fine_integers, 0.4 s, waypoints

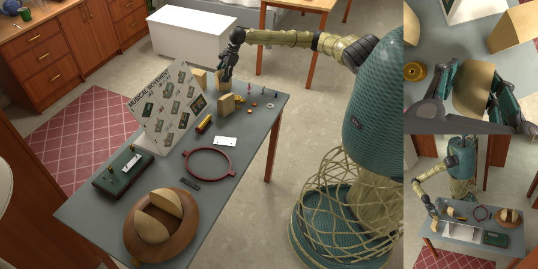R 529 -661 884, 39 8 -92, 22 -98 0, 53. Camera 841 638 1838, -9 -68 -72, -98 20 -7
52942,-66101,88408,-30162,-3314,-6306,5262

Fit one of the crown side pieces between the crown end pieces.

53701,-64624,92995,-30077,-3502,-6297,3912
